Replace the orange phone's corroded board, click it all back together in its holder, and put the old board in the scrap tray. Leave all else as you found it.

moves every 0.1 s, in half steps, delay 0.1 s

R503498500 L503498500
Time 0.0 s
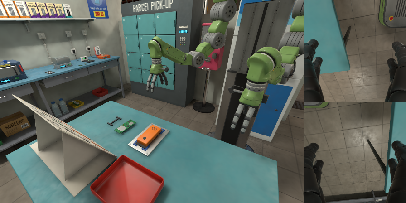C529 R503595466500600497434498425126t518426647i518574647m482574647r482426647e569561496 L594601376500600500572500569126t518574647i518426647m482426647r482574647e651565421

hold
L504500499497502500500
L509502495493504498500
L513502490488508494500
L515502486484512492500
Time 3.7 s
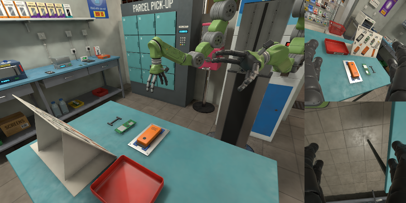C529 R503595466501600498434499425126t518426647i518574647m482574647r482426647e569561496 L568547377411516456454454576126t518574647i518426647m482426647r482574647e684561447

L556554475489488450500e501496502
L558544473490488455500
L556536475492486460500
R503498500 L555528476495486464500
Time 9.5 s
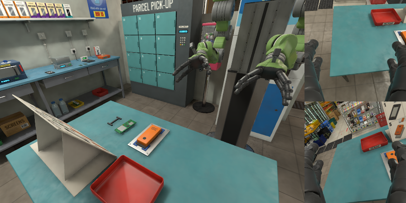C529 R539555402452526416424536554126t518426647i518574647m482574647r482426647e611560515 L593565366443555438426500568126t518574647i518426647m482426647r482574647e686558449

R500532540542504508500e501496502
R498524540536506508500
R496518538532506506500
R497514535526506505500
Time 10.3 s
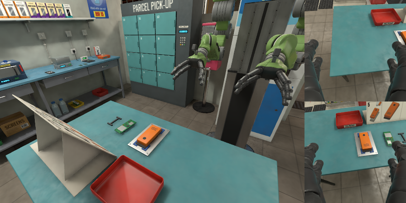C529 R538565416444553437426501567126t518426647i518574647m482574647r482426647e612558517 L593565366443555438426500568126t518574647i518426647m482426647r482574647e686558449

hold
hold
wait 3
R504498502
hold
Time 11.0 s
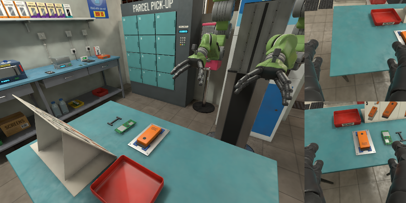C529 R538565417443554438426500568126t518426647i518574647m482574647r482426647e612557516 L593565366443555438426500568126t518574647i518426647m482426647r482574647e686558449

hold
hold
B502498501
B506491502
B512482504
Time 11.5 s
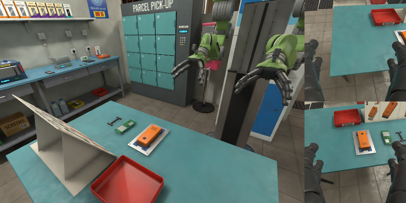C529 R538564417443554438426500568126t518426647i518574647m482574647r482426647e612557517 L593564366443554438426500568126t518574647i518426647m482426647r482574647e686558449

R492502503 B519472506
B525464508
B529457510
B533452512
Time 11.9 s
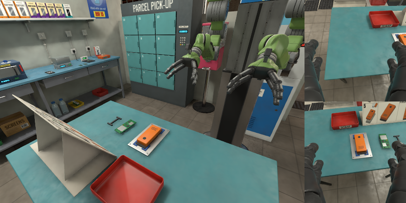C529 R527564417444554437425500567126t518426647i518574647m482574647r482426647e599557518 L584564367444554437425500566126t518574647i518426647m482426647r482574647e674558451

B536448513
B538446513
B539445513
B539445513
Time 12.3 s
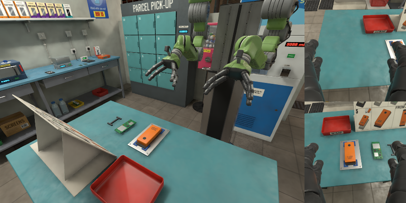C529 R503564416447554435423500564126t518426647i518574647m482574647r482426647e572557519 L561564368447555435423500564126t518574647i518426647m482426647r482574647e649558455

B537447513
B534450512
B531455510
B527461509
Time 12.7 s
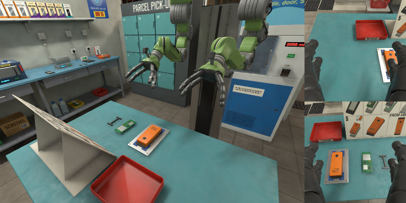C529 R478565413449555433421501561126t518426647i518574647m482574647r482426647e544557519 L538565368449555433420500561126t518574647i518426647m482426647r482574647e623558458

B521469507
B515478505
B509487503
hold
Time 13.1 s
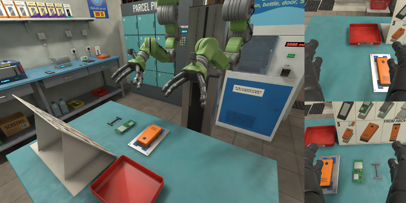C529 R463565412451555432419501559126t518426647i518574647m482574647r482426647e527557519 L524565367451555432419500559126t518574647i518426647m482426647r482574647e608558460

hold
hold
hold
hold
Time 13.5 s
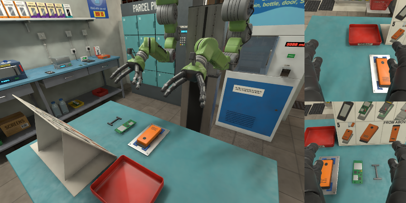C529 R463564411451554432419500559126t518426647i518574647m482574647r482426647e525557519 L524564367451554432419500559126t518574647i518426647m482426647r482574647e606558460

hold
hold
hold
hold
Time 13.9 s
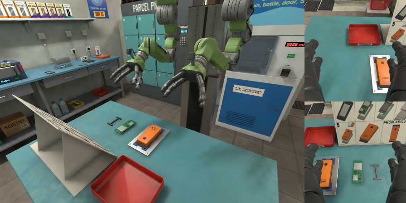C529 R462565411451555432419500559126t518426647i518574647m482574647r482426647e525557519 L523565367451555432419500559126t518574647i518426647m482426647r482574647e606558460

hold
Lt500492504i500505502m500505502r500495502
Lt500460510i500523508m500523508r500477508
Lt500428506i500546510m500546510r500454510
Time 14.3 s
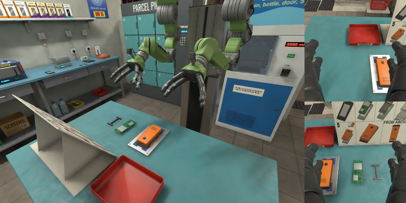C529 R463564411451554432419500559126t518426647i518574647m482574647r482426647e525557519 L524564367451555432419500559126t518572648i518427647m482427647r482573647e606558460

Lt500410486i500558506m500557506r500442506
Lt500426474i500540502m500540502r500461502
Li500520499m500520499
Lm500507499r500492499
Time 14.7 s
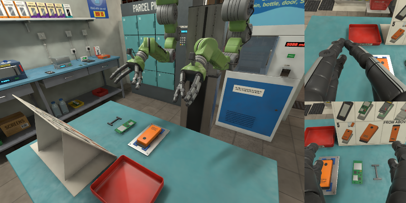C529 R462565411451554432419500559126t518426647i518574647m482574647r482426647e525557519 L523565367451555432419500559000t518482646i518473658m482480657r482520657e606558460

Lt498490493i500517498m500504498r500495498
Lt494497497i500531487m500509490r500491490
Lt488511502i500530470m500506472r500494472
Lt486516502i500518455m500499459r500501459
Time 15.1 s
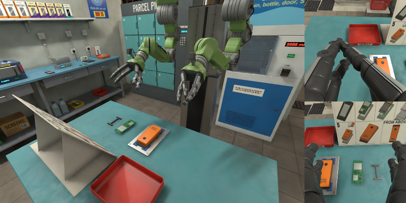C529 R463564411451554432419500559126t518426647i518574647m482574647r482426647e525557519 L523565367451555432419500559000t516479645i518472657m482492653r482508653e606558460

Lt489517502i500517458m500496466r500504466
Lt495511501m500496479
Lt497506500i500496495m500498494r500501491
Li500496497m500498496r500503496
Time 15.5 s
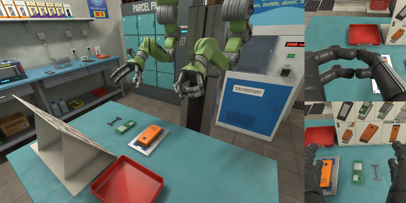C529 R462565411451554432419500559126t518426647i518574647m482574647r482426647e525557519 L523565367451555432419500559000t502497647i518493611m482491612r482509612e606558460

Rt500501500i500499500m500499500r500501500 Lr500502498
R508510494505500496500t500507500i500494500m500494500r500506500 L497512510500502500500
R518526481513500490500t500512500i500488500m500488500r500512500 L490528520500506500500
R529542465522500486500t500511500i500489500m500489500r500511500 L481550535500510500500
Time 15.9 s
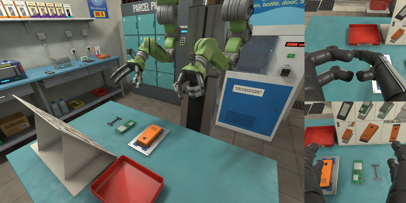C529 R463566411451556433419500559126t518429647i518571647m482571647r482429647e525557518 L523565368451555432419500559000t500500647i518489608m482489608r482511609e606558460

R537556456527500482500t500508499i500489499m500489499r500511499 L474570545502514499500
R539562452529498478500t500506500i500489500m500489500r500511500 L472580552502516499500
R539562452529498478500t500505500i500489500m500489500r500511500 L472582552500516500500
R541560451530498480500t500506500i500488500m500488500r500512500 L471584555500516500500
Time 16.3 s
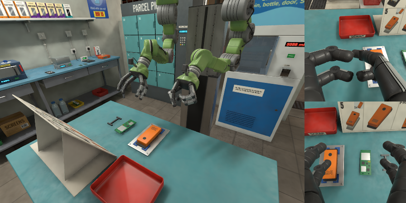C529 R470577402460572444419500559098t518442647i518556647m482556647r482444647e520555506 L518579376445556437425500566000t500500647i518489608m482489608r482511609e611561463

R542562453531500478500t500507500i500490500m500490500r500510500 L471582555502516499500
R540562454530500477500t500508500i500495500m500495500r500505500 L471582555502518499500
R540562454529500478500t500509500i500497500m500497500r500503500 L470580553503518500500
R539564452529498478500t500498500i500498500m500498500r500502500 L470580553503516500500
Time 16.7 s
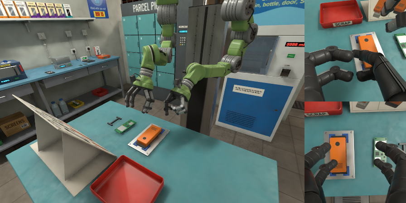C529 R479592392472588462419499559077t518450647i518544647m482544647r482456647e516550489 L511597388439556444433501574000t500500647i518489608m482489608r482511609e614563464

R539562452529498478500t500505500i500484498m500484498r500516498 L472578552502516499500
R532550460524500482500t500501500i500499500m500499500r500501500 L477564543500514500500
R524536472517500487500t500505500 L486544531501510502500
R513520487508498491500 L493522518
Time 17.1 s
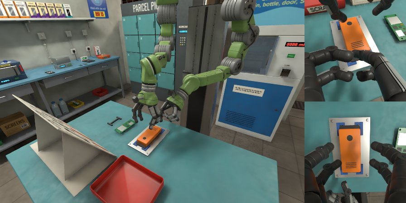C529 R487605382486597482419499559064t518455647i518535646m482535646r482465646e513543469 L505613398434557452441501581000t500500647i518489608m482489608r482511609e615566463

R507506500 L497506510500502500500
hold
hold
hold
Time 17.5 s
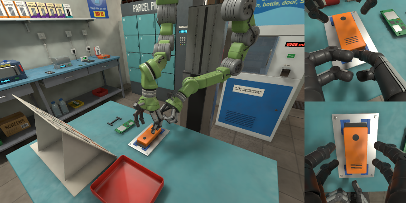C529 R489608381490598486418500558068t518458647i518541647m482541647r482459647e512542465 L504616400432557453443500582000t500500647i518489608m482489608r482511609e615567463

hold
hold
R497500500 L497498500
hold
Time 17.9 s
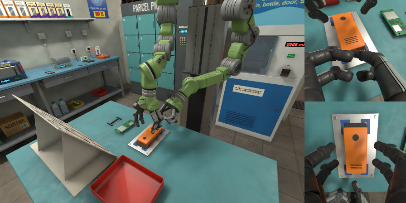C529 R489608381490598486418500558068t518458647i518542647m482542647r482458647e512542465 L504616400432557453443500582000t500500647i518489608m482489608r482511609e615567463

hold
hold
R512518519511500494500 L496514498
R523538533520500487500 L492528493
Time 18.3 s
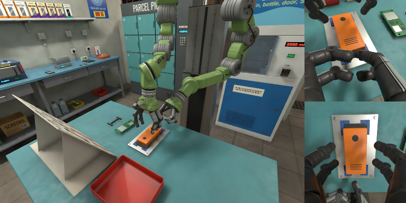C529 R488608381490599486418500558068t518458647i518542647m482542647r482458647e512542465 L504616400432557453443500582000t500500647i518489608m482489608r482511609e614567463

R523546533519500485500 L494528495
R514542525514500489500t500503500i500497500m500497500r500503500 L496520498
R508540517510500493500t500508500i500495500m500495500r500505500
R503532508t500505500i500495500m500495500r500505500 L501502502
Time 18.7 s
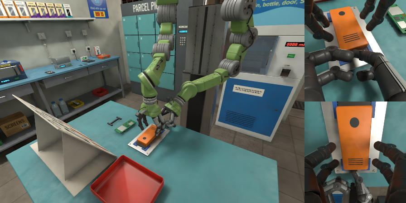C529 R493618387499600499418500558065t518459647i518540647m482540647r482460647e511541462 L502622399433557453443500582000t500500647i518489608m482489608r482511609e612568462

R502518503t500505500i500495500m500495500r500505500
Rt500505500i500495500m500495500r500505500
R501500502t500505499i500493499m500493499r500507499
R500500503t500515496i500478495m500478495r500521495 L500498503
Rt500523493i500466489m500466489r500533489
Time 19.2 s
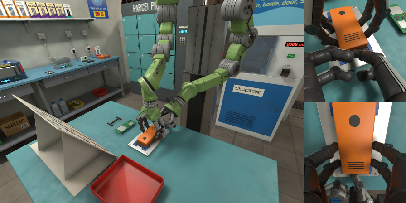C529 R493622387500600500418500558055t518465647i518536647m482536647r482465647e511542460 L503622399432557453443500582000t500500647i518489608m482489608r482511609e612568462

Rt500522494i500468490m500468490r500531490
Rt500519495i500472492m500472492r500527492
Rt500517496i500475494m500475494r500524494
Rt500515496i500477494m500477494r500522494
Rt500514497i500478495m500478495r500521495
Ri500479495m500479495r500520495
R502496503t500513497i500480495m500480495 L501498504
Rr500519496
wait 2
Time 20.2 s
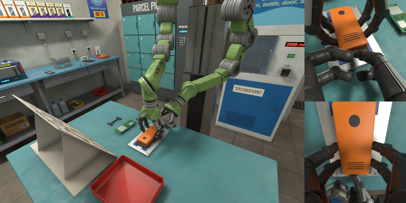C529 R493622387500600500418500558052t518466646i518534646m482534646r482466646e511542461 L502622399432557453443500582000t500500647i518489608m482489608r482511609e612568462

L501502502
L501506502
R500496503502500499500
R500494503503500498500
R500492503505500496500
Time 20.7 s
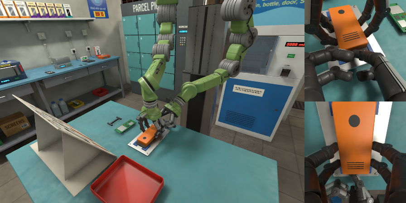C529 R493622387501600500418500558052t518466646i518534646m482534646r482466646e510542460 L502623399432557453443500582000t500500647i518489608m482489608r482511609e612568461

R501490502505500496500t500514497r500521495
R501488502502500499500
R500486503498500501500
R500478503497500502500 Lt500501500
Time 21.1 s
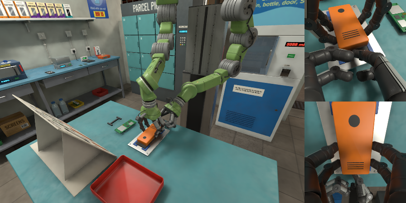C529 R493620387502600503418500558052t518466646i518534646m482534646r482466646e510540459 L502623399432557453443500582000t500500647i518489608m482489608r482511609e612568462

R501470502497500502500
R502468503497500502500 L501494502
R501470504497500502500 L501486502
hold
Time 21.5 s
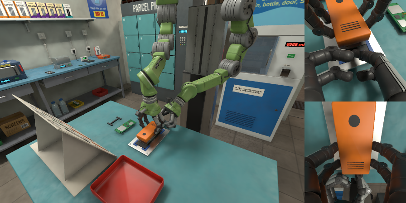C529 R493615387501600500418500558052t518466646i518534646m482534646r482466646e511539461 L503623399432557453443500582000t500500647i518489608m482489608r482511609e612568462

R501492502e500502497
Re499504496
L500498500
hold
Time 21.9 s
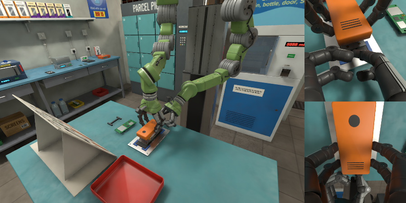C529 R493613388500600500418500558052t518466646i518534646m482534646r482466646e511540462 L503621399432557453443500582000t500500647i518489608m482489608r482511609e612568462

hold
R482498516
R460498533
R435500550
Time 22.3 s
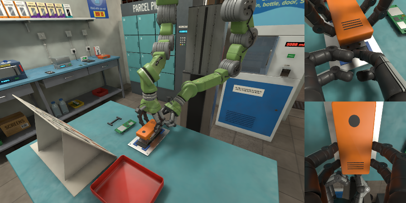C529 R492612388500600500418500558052t518466646i518534646m482534646r482466646e511540463 L503621399432557453443500582000t500500647i518489608m482489608r482511609e612568462

R418500563
R408498571
R411498571e472516539 Le499498498
R411500571e471514535
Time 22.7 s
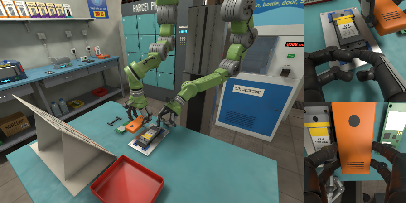C529 R476612400500600499418501558052t518466646i518534646m482534646r482466646e505542472 L503621399432557453443500582000t500500647i518489608m482489608r482511609e612568462

R410500569e470508530
R411498568e470504526
R411498568e468504524
R411498568e466506521 Le500500500
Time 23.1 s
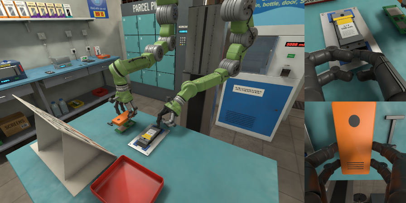C529 R456612415501600499418501558052t518466646i518534646m482534646r482466646e499545479 L503621399432557453443500582000t500500647i518489608m482489608r482511609e612568462

R412498570
R411498571
R411500568
R416506565 L501498502
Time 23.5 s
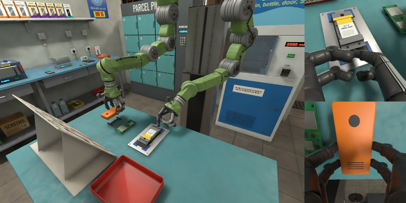C529 R437613430501600499418501558052t518466646i518534646m482534646r482466646e492545484 L503621399432557453443500582000t500500647i518489608m482489608r482511609e612568462

R427516559
R452536539
R478552517501500502500
R496548505
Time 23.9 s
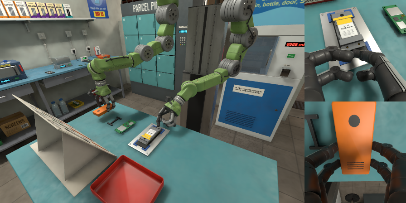C529 R421617442501600499418501558052t518466646i518534646m482534646r482466646e483545487 L502621399433557453443500582000t500500647i518489608m482489608r482511609e612568462

R503534500t500511498i500485497m500485497r500516497
R504518499t500504499i500495499m500495499r500505499
Rt500499500i500501500m500501500r500499500
Rt500499500i500501500m500501500r500499500
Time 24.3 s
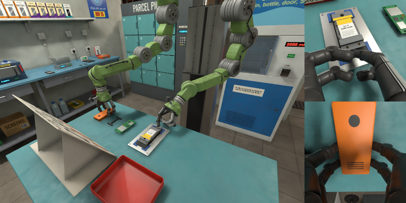C529 R420625442501600500418500558053t518466646i518535646m482535646r482465646e482547486 L502621399433557453443500582000t500500647i518489608m482489608r482511609e612568462

Rt500498500i500501500m500501500r500498500
Rt500498500i500502500m500502500r500498500
Rt500494500i500505500m500505500r500494500
Rt500495500i500505500m500505500r500495500
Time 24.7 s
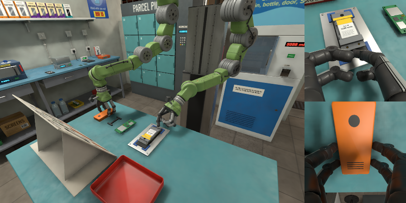C529 R420625442500600500418500558059t518462646i518537646m482537646r482462646e482547486 L502621399433557453443500582000t500500647i518489608m482489608r482511609e612568462

R503498500
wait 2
R503500500
hold
R503502500
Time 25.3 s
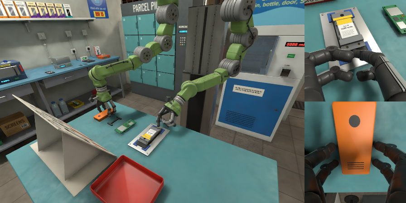C529 R421625442500600500418500558067t518458646i518541646m482541646r482458646e482547486 L502621399432557453443500582000t500500647i518489608m482489608r482511609e612568462

R501502502
R501502502
hold
hold
R503472500
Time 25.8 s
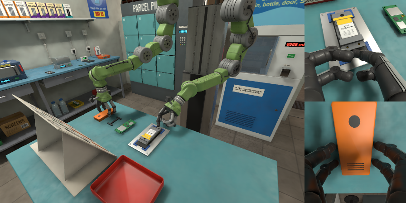C529 R420626442500600500418500558067t518458646i518541646m482541646r482458646e482547486 L503621399432557453443500582000t500500647i518489608m482489608r482511609e612568462

R509446495t500503500i500498500m500498500r500503500
R532444473498500501500t500504500i500494500m500494500r500506500
R559458452497500502500t500510499i500485498m500485498r500514498e535500493
R574474438495500504500t500502500i500497500m500497500r500503500e543506490
